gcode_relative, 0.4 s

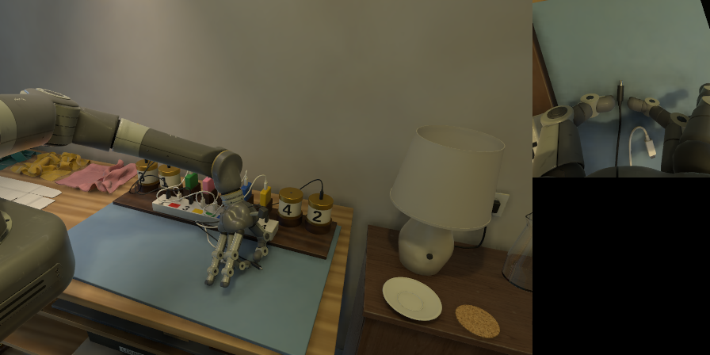R 568 -164 19, -22 -42 -88, -94 33 7, 18, tips 0 -22 158, 30 124 157, 0 20 160, -30 125 157. Base. Camera -74 -423 627, 84 30 -45, 36 -93 4

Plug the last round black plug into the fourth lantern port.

G91 G1 X0.0 Y0.0 Z0.0 A0.0 B0.0 C0.0 S8.0
M100 (thumb) 0.0 5.3 -0.5
M100 (middle) 0.0 -4.9 -0.3
